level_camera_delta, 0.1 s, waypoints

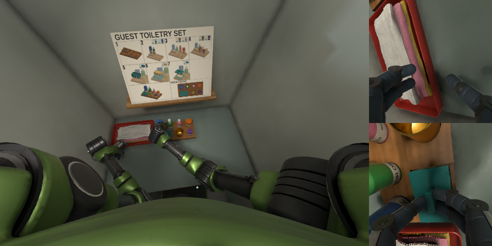R -149 838 388, 5 99 16, 5 16 -99, 8, tips 0 -13 146, 12 11 146, -12 13 146. L -415 817 263, 15 85 51, -24 53 -82, 43, tips 0 31 146, 12 -29 146, -12 -30 147. Base. Head 0 60. Camera 1711, 0 87 50, 100 0 0

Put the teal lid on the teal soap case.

R500506500500500500492t500511496i500493497m500490496 L500500500501499500501t500500500i500500500m500500500 B500500500 E501500
